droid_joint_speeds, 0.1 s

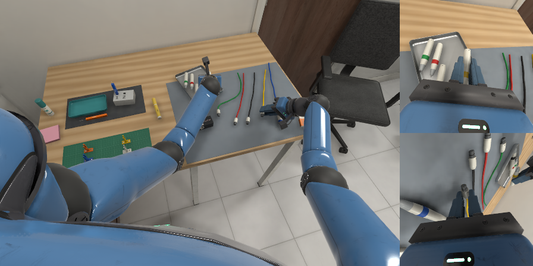R joints 0 40 46 43 -73 -6, 714 -64 38, 25 66 -71, -7 74 67, 15. L joints -6 32 61 -28 -43 -144, 796 214 71, 79 24 -56, 31 -95 3, 17. Torso joints 703. Camera 96 22 752, 50 17 -85, 32 -95 0

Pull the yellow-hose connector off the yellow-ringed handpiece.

[-0.02, 0.03, -0.11, -0.07, 0.05, -0.02, 1.00, 0.16, 0.33, -0.90, -0.36, 0.52, 0.37, 1.00, 0.000]
